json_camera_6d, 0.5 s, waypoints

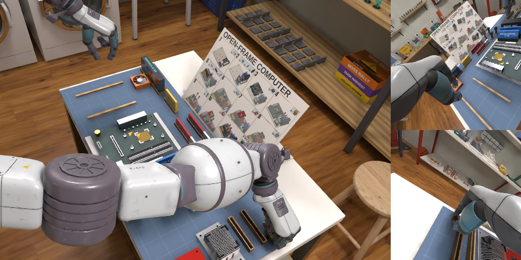R 212 287 966, -8 66 75, 51 67 -53, 3, tips 21 40 153, 24 73 155, 9 55 86. L -306 -250 1184, -7 66 75, -99 3 -12, 10, tips 21 -37 154, 23 -79 155, 9 -55 92. Camera 926, 8 -66 -75
{"right": {"position": [0.212, 0.287, 0.966], "rotation": [0.854, -0.339, 0.393, 0.513, 0.673, -0.533], "gripper": 0.003, "thumb": [0.021, 0.040, 0.153], "index": [0.024, 0.073, 0.155], "middle": [0.009, 0.055, 0.086]}, "left": {"position": [-0.306, -0.250, 1.184], "rotation": [0.105, 0.750, -0.653, -0.992, 0.031, -0.124], "gripper": 0.010, "thumb": [0.021, -0.037, 0.154], "index": [0.023, -0.079, 0.155], "middle": [0.009, -0.055, 0.092]}}

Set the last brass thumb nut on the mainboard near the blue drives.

{"right": {"position": [0.211, 0.264, 0.945], "rotation": [0.849, -0.347, 0.397, 0.522, 0.665, -0.535], "gripper": 0.000, "thumb": [0.022, 0.050, 0.150], "index": [0.025, 0.064, 0.152], "middle": [0.009, 0.055, 0.080]}, "left": {"position": [-0.305, -0.250, 1.184], "rotation": [0.097, 0.748, -0.656, -0.993, 0.025, -0.118], "gripper": 0.009, "thumb": [0.022, -0.037, 0.154], "index": [0.023, -0.079, 0.154], "middle": [0.009, -0.055, 0.092]}}
